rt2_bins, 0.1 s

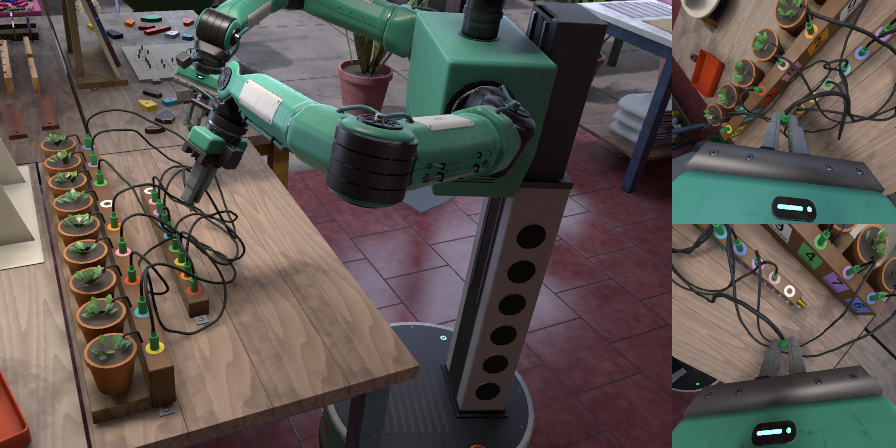R 625 -102 177, 28 13 -95, 90 -37 21, 12. L 588 254 202, 43 20 -88, -50 -76 -42, 12. Camera 465 1272 803, -11 -84 -54, -99 8 8

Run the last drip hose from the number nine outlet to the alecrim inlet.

0 137 132 128 139 125 122 255 143 115 131 117 124 128 255
